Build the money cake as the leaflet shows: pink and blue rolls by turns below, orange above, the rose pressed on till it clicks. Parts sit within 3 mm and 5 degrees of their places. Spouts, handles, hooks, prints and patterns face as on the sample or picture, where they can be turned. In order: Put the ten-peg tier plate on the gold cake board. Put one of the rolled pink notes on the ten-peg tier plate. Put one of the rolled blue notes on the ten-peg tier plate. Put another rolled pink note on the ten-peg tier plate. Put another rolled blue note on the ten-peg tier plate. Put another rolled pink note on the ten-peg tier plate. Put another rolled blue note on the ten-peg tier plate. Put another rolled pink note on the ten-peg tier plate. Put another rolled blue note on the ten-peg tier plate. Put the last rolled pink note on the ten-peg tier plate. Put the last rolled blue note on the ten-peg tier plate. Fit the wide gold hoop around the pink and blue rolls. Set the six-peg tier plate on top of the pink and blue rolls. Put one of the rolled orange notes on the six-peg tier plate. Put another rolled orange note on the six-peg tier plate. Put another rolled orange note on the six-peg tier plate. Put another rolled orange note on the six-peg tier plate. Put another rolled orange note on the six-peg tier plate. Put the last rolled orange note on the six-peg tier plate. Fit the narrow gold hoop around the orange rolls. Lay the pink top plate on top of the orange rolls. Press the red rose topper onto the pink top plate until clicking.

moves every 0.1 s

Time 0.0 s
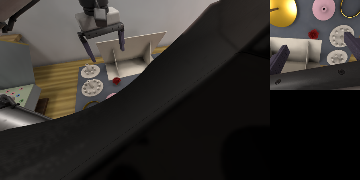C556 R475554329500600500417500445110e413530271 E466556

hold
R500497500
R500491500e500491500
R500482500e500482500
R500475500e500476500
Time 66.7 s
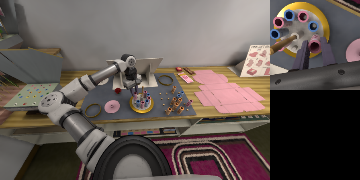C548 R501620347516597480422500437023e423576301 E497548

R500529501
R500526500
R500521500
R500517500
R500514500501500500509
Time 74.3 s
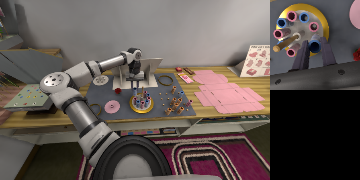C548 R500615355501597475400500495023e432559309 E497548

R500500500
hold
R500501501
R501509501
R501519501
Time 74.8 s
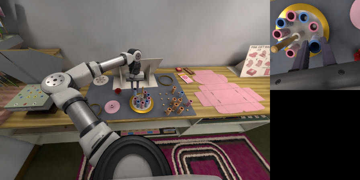C548 R500618355501597474400500495023e432560309 E497548

R500527500
R500529500
R500525500
R500520500
R500516500
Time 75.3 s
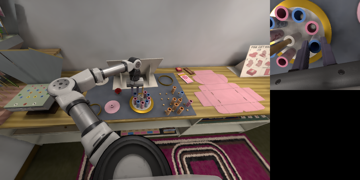C548 R500629355501597474400500495023e431567310 E497548

R500514500501500500509
R500509500
R500503500500500500500
hold
hold
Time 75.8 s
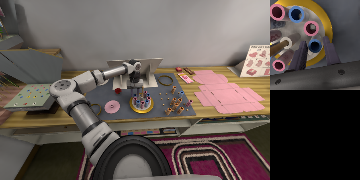C548 R501633355501597474400500495032e431569311 E497548

hold
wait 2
R499491500
R500482500500500500504
R504476502
R511477506
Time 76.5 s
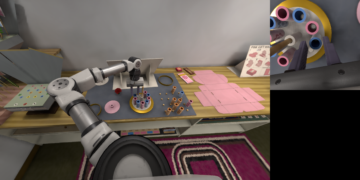C548 R501627355501597475400500495032e432566311 E497548

R525483513
R538490519
R548497521500501500500
R551500521
R554503515
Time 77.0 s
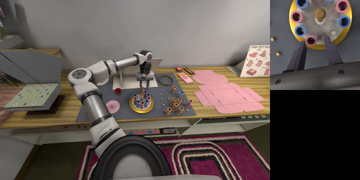C548 R517622362501597474400500496036e447564323 E497548

R555504509500501500500
R556504501
R555504496e540499518
R555504490501501499500
R554505487
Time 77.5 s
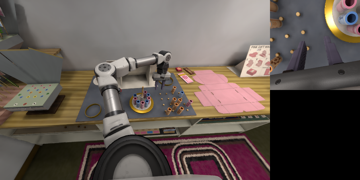C548 R548624364501597474400500497036e468565334 E497548

R554505484
R553505482500501500500
R553505481
R552506480
R552506480
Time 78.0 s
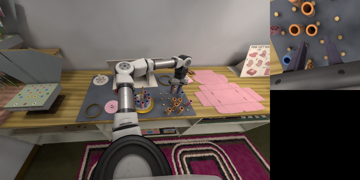C548 R575627354500597474400500499036e489567339 E497548

R552505481500501499500
R550504482
R546504483
R536504486
R525503490500501500500
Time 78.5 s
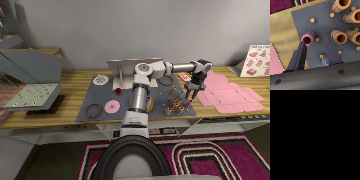C548 R597629345501597474400501500036e510569339 E497548

R512501495
R504500499
hold
hold
R500509500
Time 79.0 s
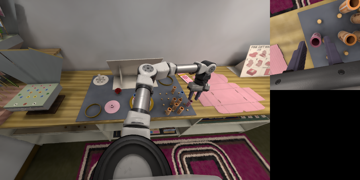C548 R602629344500597474400501501036e513569338 E497548

R500518500
R500522500
R500518500500500500485
R500512500
R500506500
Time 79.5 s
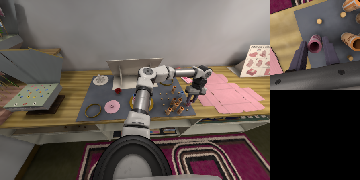C548 R602638344500597474400501501025e513574338 E497548

hold
R500501500
hold
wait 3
R500491500
R499480500
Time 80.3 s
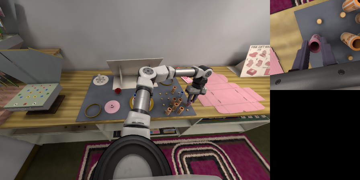C548 R602636344500597474400501501023e513573338 E497548

R495467501
R488460502
R474460505500502500500
R460466507500503500500e464479501
R449476509500504500500e455483500
